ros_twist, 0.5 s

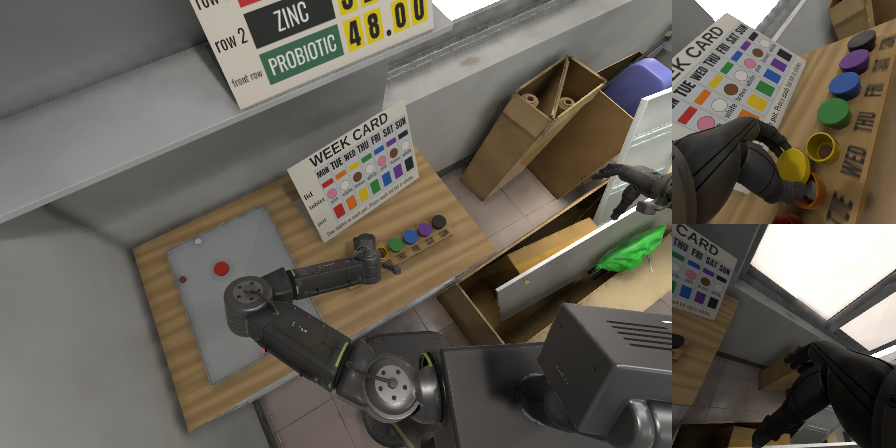R 420 -314 372, 0 0 -100, 100 0 0, 81, tips 13 -10 103, 18 89 104, 3 90 105, -11 90 102, -24 88 86. L 422 191 70, 0 0 -100, -100 10 0, 39, tips 13 -11 105, 20 -62 106, 5 -63 105, -8 -34 48, -18 -35 43. Base. Camera 122 282 1009, 39 0 -92, -6 -100 -3

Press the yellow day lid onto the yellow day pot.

right_twist: {linear: {x: 0.000, y: -0.001, z: 0.000}, angular: {x: 0.00, y: 0.00, z: 0.00}}
right_gripper: {position: 0.081}
right_thumb: {thumb_x: 0.000, thumb_y: 0.000, thumb_z: 0.000}
right_index: {index_x: 0.000, index_y: 0.000, index_z: 0.000}
right_middle: {middle_x: 0.000, middle_y: 0.000, middle_z: 0.000}
right_ring: {ring_x: 0.000, ring_y: 0.000, ring_z: 0.000}
right_little: {little_x: 0.000, little_y: 0.000, little_z: 0.000}
left_twist: {linear: {x: 0.001, y: -0.051, z: 0.000}, angular: {x: -0.01, y: 0.01, z: -0.04}}
left_gripper: {position: 0.024}
left_thumb: {thumb_x: 0.000, thumb_y: 0.000, thumb_z: 0.000}
left_index: {index_x: 0.000, index_y: 0.000, index_z: 0.000}
left_middle: {middle_x: 0.000, middle_y: 0.000, middle_z: 0.000}
left_ring: {ring_x: 0.000, ring_y: 0.000, ring_z: 0.000}
left_little: {little_x: 0.000, little_y: 0.000, little_z: 0.000}
cmd_vel: {linear: {x: 0.000, y: 0.000}, angular: {z: 0.000}}
